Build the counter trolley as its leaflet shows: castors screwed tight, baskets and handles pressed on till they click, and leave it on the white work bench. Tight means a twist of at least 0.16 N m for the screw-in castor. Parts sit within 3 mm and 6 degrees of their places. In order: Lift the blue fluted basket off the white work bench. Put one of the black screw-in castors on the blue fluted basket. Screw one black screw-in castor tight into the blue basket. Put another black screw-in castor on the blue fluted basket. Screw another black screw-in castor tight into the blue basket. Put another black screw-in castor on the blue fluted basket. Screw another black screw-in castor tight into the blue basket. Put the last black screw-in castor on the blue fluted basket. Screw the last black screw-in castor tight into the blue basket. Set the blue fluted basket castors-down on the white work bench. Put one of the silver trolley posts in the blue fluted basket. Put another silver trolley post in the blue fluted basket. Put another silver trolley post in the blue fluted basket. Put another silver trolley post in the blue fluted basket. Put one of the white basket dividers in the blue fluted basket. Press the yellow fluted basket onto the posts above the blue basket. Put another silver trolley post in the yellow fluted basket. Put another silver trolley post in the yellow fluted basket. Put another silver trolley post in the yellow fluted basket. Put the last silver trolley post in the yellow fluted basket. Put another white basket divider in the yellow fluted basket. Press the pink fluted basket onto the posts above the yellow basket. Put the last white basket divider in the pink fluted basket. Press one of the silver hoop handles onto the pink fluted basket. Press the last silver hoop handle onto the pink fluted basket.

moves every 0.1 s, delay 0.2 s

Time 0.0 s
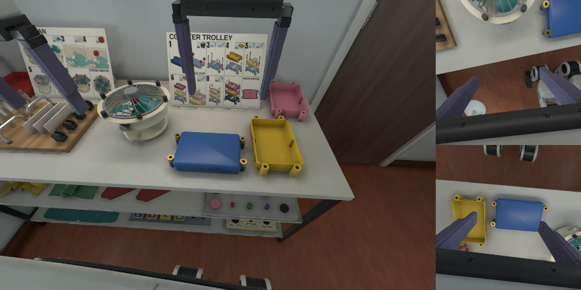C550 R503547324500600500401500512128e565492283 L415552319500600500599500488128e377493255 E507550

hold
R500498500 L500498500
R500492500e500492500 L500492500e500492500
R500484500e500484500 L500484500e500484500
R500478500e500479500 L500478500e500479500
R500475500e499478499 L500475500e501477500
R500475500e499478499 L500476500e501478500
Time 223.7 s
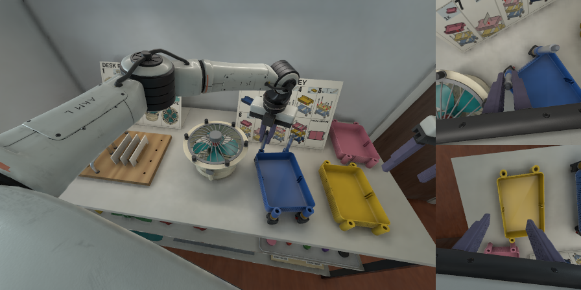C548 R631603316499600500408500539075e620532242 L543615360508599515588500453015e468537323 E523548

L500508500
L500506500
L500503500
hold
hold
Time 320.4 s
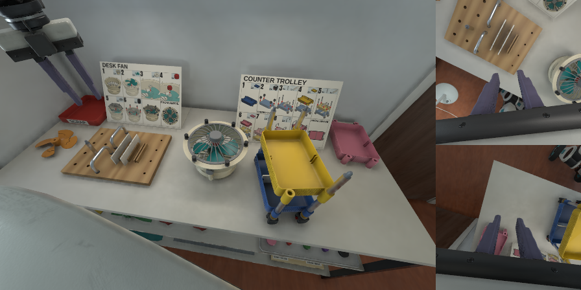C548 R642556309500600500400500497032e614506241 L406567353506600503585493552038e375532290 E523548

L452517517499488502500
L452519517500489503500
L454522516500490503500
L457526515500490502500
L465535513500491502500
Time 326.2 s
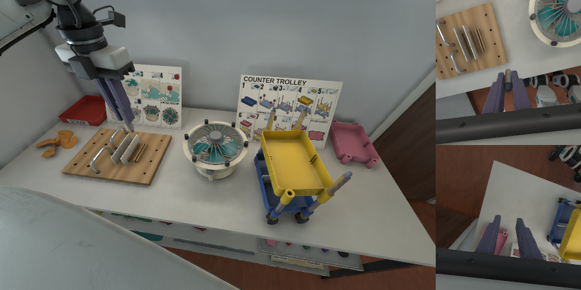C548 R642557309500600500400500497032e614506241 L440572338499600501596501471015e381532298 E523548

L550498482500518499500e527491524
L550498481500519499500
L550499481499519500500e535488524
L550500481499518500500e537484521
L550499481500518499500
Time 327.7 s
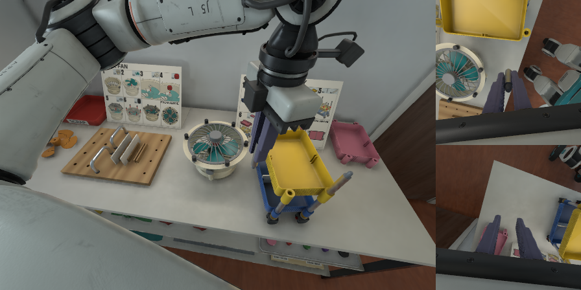C548 R642556309500600500400500497032e614506241 L523572307499600500525500403015e450519325 E523548

L541515485500511499500
L527516491501508499500
L513514496501505499500
L504508499
L501503500
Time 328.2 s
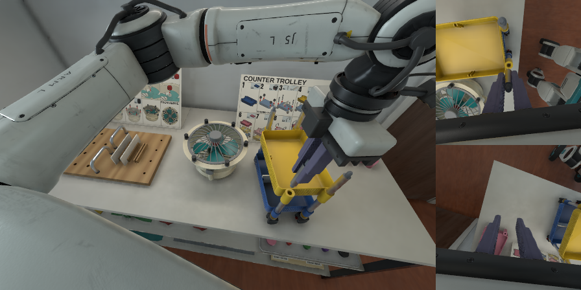C548 R642556309500600500400500497032e613506241 L544579299499600501504501400015e472522320 E523548

hold
hold
L500505500
L500510500
L500512500
L500512500
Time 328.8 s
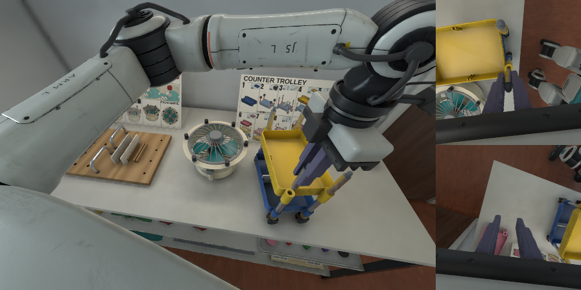C548 R642556309500600500400500497032e614506241 L545581299500600500504500400015e473523320 E523548

L500512500
L500511500
L500508501
L500506501
hold
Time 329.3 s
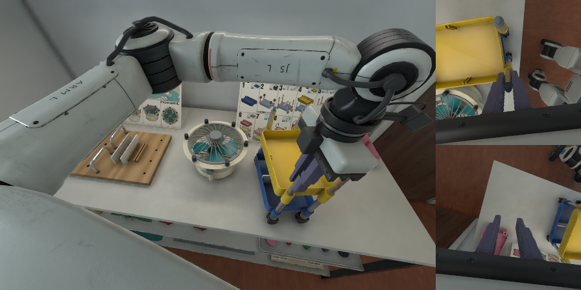C548 R642556309500600500400500497032e614506241 L545588299500600500504500400015e473527320 E523548

L500502501500500500500
hold
hold
L500502500500500500523
hold
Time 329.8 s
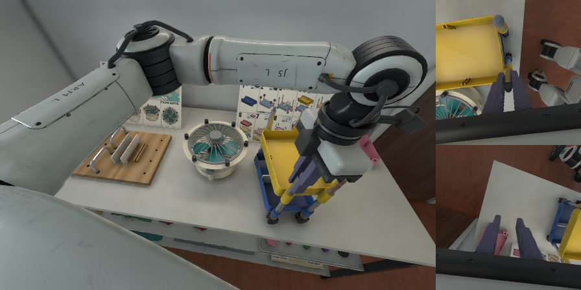C548 R642556309500600500400500497032e614506241 L545589299500600500504500400015e473528321 E523548

hold
hold
L500500500
hold
L500496500
L500489500
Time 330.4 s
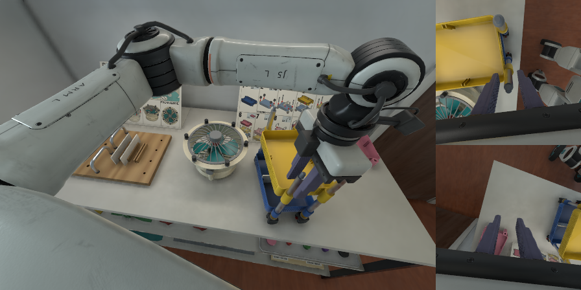C548 R642556309500600500400500497032e614506241 L544589299500600500504500400038e473528321 E523548

L500477500
L500464500
L499455501500498500500
L496451502500494500500
L484461508500486501500e487475499
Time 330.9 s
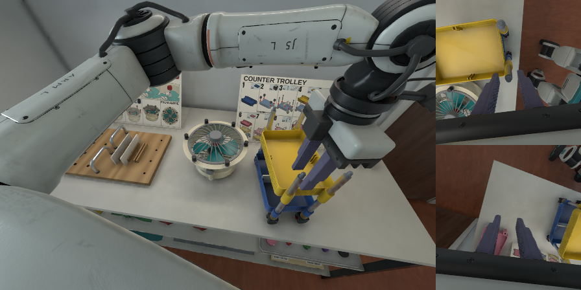C548 R642556309500600500400500497032e614506241 L544577299500600500504500400038e473523320 E523548

L467481517500476501500e467479507
L456499523500469500500e452487512
L454508523500466500500e449495511
L454513523500464500500
L455516523500462500500
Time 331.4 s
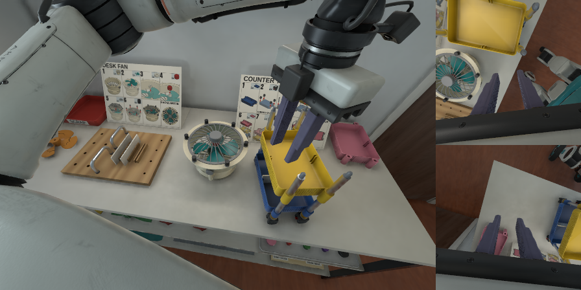C548 R642556309500600500400500497032e614506241 L529565307500600500543500410038e460512322 E523548

L456518522500461501500
L457519521500460501500
L458519521500460501500e456507497
L460518521500460500500e458507494
L461518520500460500500e460508492
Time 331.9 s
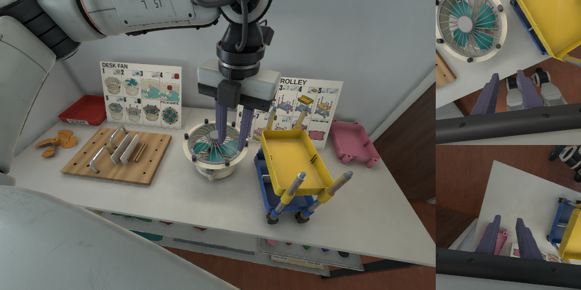C548 R642556309500600500400500497032e614506241 L505574319500600500593500463038e433515324 E523548

L461519519500460500500
L461519519500460501500
L462520519500460501500
L463520519500460500500
L463519519500460500500
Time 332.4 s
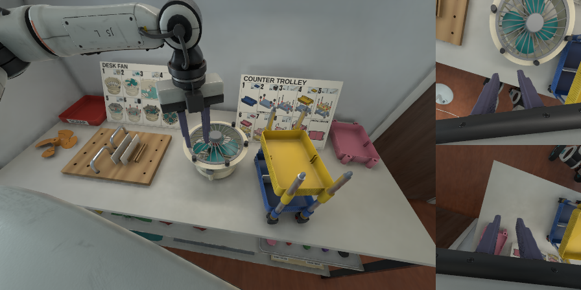C548 R642556309500600500400500497032e614506241 L483585330500600500592500539038e411521320 E523548

L462519519500460500500
L462520519501461501500
L463520519501461501500
L463520519500460500500
L462520520500460500500
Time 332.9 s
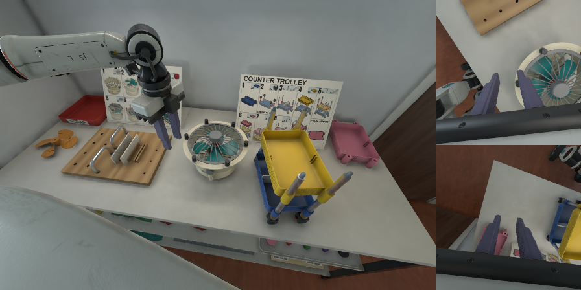C548 R642556309500600500400500497032e614506241 L462596340500600500539500592038e394528311 E523548

L461521520501460500500
L460521520501460501500
L459521520500460501500
L458522521500461500500
L458522521501462500500
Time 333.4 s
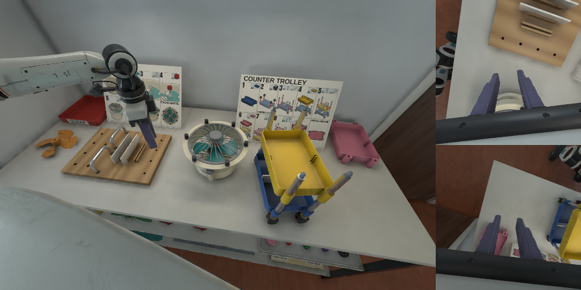C548 R642556309500600500400500497032e614506241 L440607351500600499463500593038e385533303 E523548

L458522521501462501500e494502494
L458522521501464501500e497502497
L459522521501467500500e499503500
L461522520501470500500e501503502
L468517517501476501500
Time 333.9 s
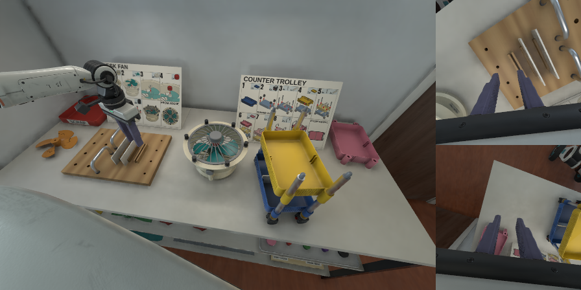C548 R642557309500600500400500497032e614506241 L417620363500600499411500545038e381536299 E523548

L479511511501485501500
L489506506501492500500
L495502503
hold
hold
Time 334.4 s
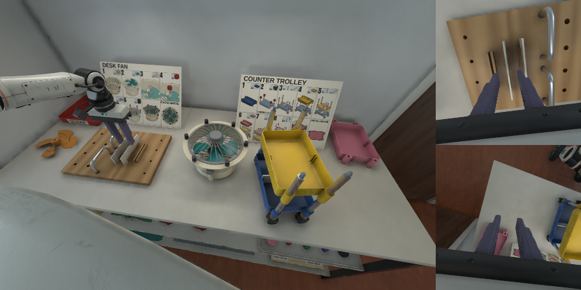C548 R642556309500600500400500497032e614506241 L404627369500600500401500513038e382537300 E523548

hold
L501505500500500501490
L502511499
L501519499
L500523499500501500500
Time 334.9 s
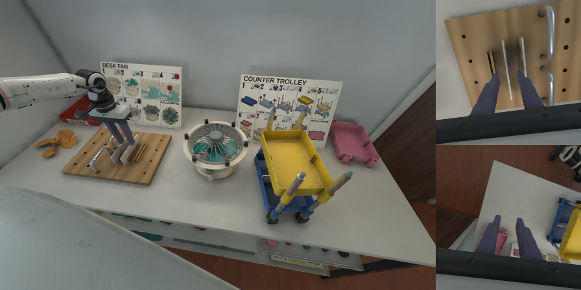C548 R642556309500600500400500497032e614506241 L404628369499600500401499514038e383538301 E523548

L500520499
L501513500
L501507500
L500502500
hold
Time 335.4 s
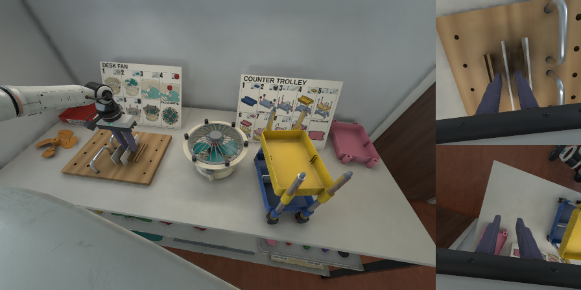C548 R642556309500600500400500497032e614506241 L404638369499600500401499515028e385540303 E523548

hold
hold
L500500500500500500472
hold
hold
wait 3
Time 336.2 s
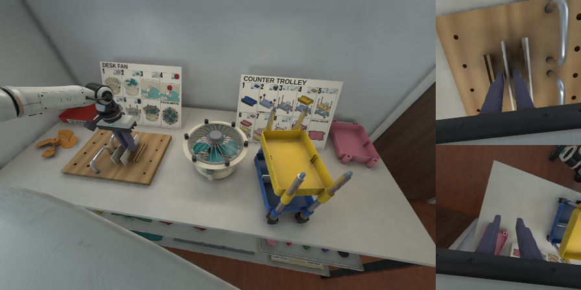C548 R642556309500600500400500497032e614506241 L404638369499600500401499515009e385540303 E523548

L500499500
L500493500
L501484500
L503470499500502500500
L507459498500505500500
L516456496499508500500
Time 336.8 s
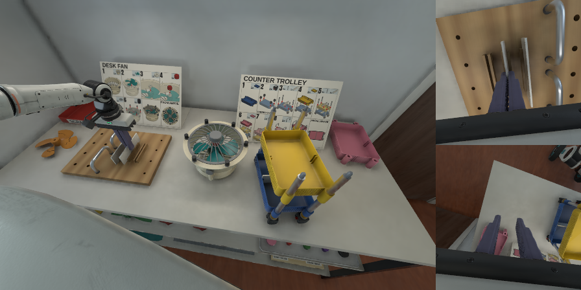C548 R642556309500600500400500497032e614506241 L404635369499600500401499514003e384539302 E523548

L526458493499510500500
L534463491499511500500
L539469489499511500500
L544474488499511500500e509491509
L546477488499512500500e511491512
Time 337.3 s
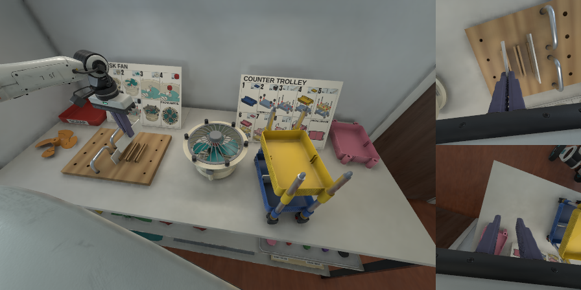C548 R642556309500600500400500497032e614506241 L415612366499600501405499530003e382535299 E523548

L547480488499512500500e514491514
L548484487499513499500
L549486487500513499500
L550487487500513500500
L550488487500513500500
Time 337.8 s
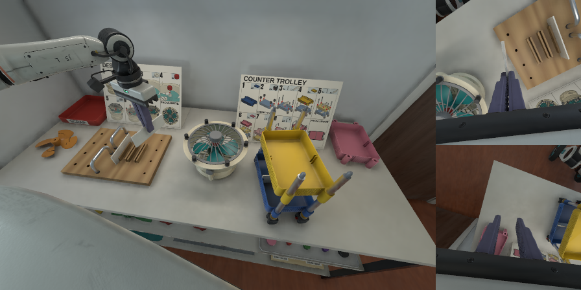C548 R642556309500600500400500497032e614506241 L441600359499600500414499551003e388530306 E523548

L550490486499514499500
L550491486499514499500
L550492487500514500500e532490517
L551492487500514500500
L551493487500514499500
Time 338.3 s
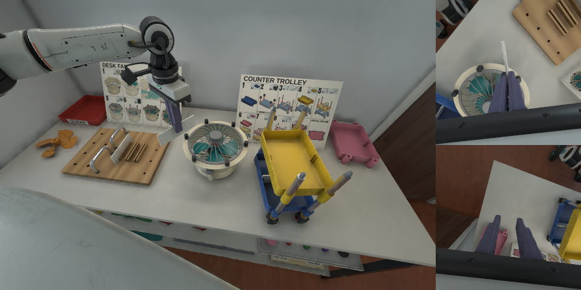C548 R642556309500600500400500497032e614506241 L468594352499600500430499571003e403527317 E523548

L550494486500513499500
L550493487500513499500
L550494487500513499500
L551494486500513499500
L551495486500513500500e546493502
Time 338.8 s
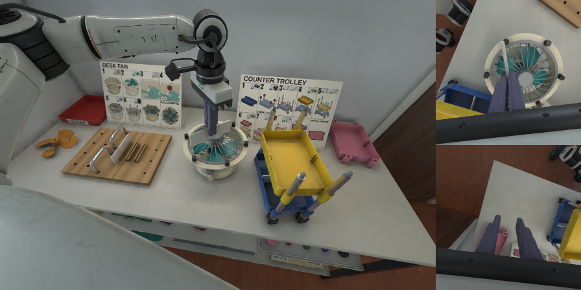C548 R642556309500600500400500497032e614506241 L496590345499600500451499587003e425523325 E523548

L550495486500513500500
L550495487500512499500
L551495487500512499500
L551496487500511499500
L550498486501510499500
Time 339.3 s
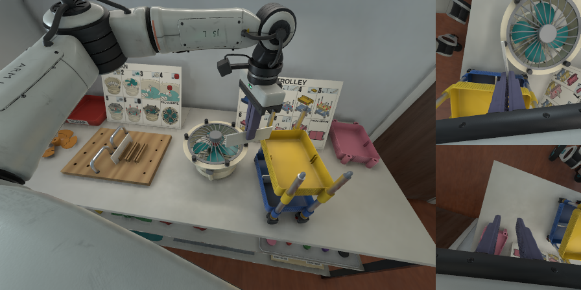C548 R642556309500600500400500497032e614506241 L525587337499600499474500597003e451521326 E523548

L548500487501510499500
L544502489501509499500
L531505492500506499500
L518507496501503499500
L507505500
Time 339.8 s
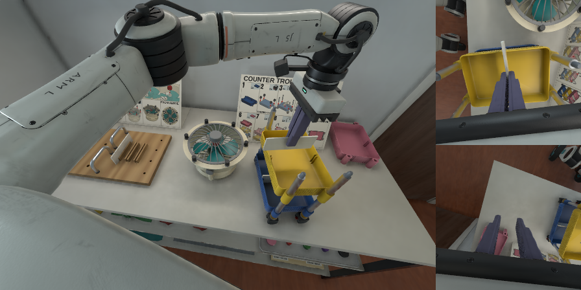C548 R642556309500600500400500497032e614506241 L551586330499600500494500600003e478522317 E523548

L501502501500500500500
L499500501
hold
L500500500
L499504500
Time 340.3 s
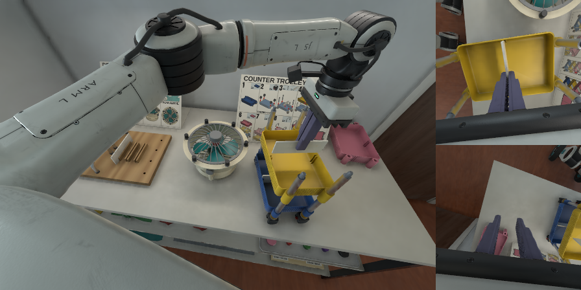C548 R642556309500600500400500497032e614506241 L556588329499600500496500600003e483523315 E523548

L498508501
L498511501
L499512500
L500513500
L500515500
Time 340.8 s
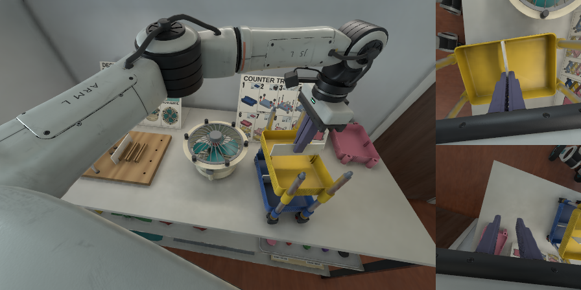C548 R642556309500600500400500497032e614506241 L556592329499600500496500600003e482525315 E523548

L500515500
L500514500
L500512500
L500510500
hold
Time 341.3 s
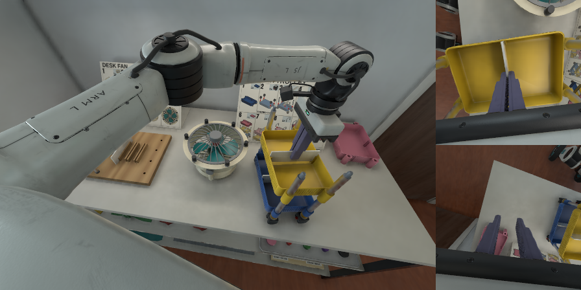C548 R642556309500600500400500497032e614506241 L556600329499600500496500600003e482529316 E523548

L499502500500501500500
hold
hold
L500502500500500500525
hold
hold
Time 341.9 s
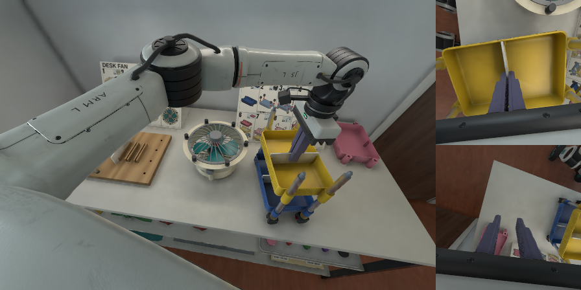C548 R642556309500600500400500497032e614506241 L556601329500600500497500600003e482530316 E523548

hold
hold
hold
L500498500
L500493500
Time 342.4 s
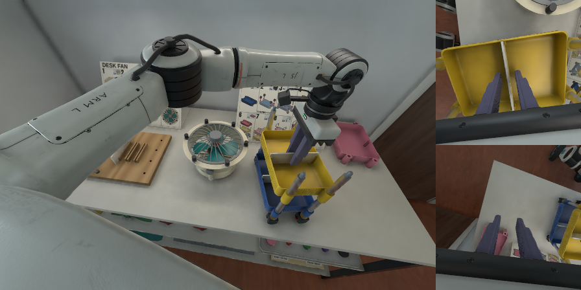C548 R642556309500600500400500497032e614506241 L556602329500600500497500600028e482530316 E523548

L500486500
L500476500
L500470500
L500474500
L500483499
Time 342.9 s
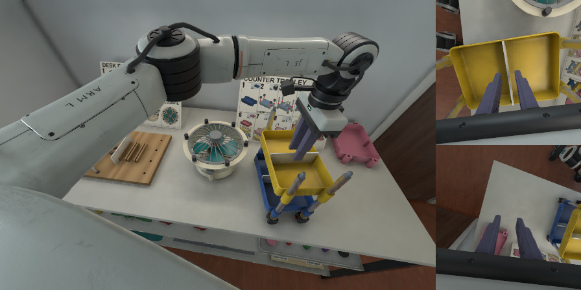C548 R642556309500600500400500497032e614506241 L556594329500600500497500600028e481527316 E523548

L500491500
hold
hold
hold
B500500503
B500500512
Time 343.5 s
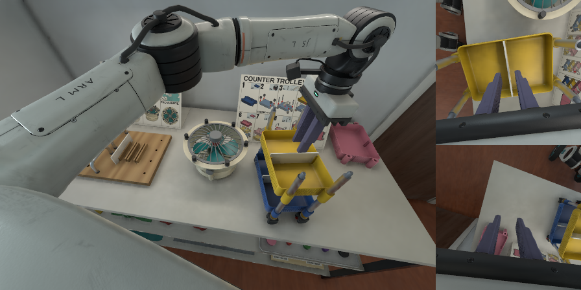C548 R642556309500600500400500497032e614506241 L556587329500600500497500600028e482523315 E523548

B500500526
R499500502 B500500539
L498500501 B500500550
R499500501 B500500559
B500500567
